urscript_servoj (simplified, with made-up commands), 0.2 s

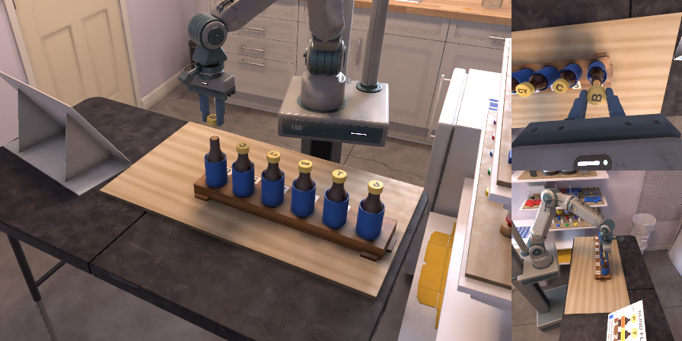R joints -3 27 -42 94 19 66 -27, 510 -236 243, 0 0 -100, -29 -96 0, 32. Torso joints 607. Base. Camera 1541 107 851, -79 -18 -58, -21 98 -1
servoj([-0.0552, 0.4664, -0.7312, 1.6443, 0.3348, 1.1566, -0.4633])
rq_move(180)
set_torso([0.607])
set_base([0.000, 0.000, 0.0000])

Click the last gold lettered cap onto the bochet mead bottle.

servoj([-0.0538, 0.4841, -0.7233, 1.6681, 0.3404, 1.1179, -0.4671])
rq_move(255)
set_base([0.000, 0.000, 0.0001])
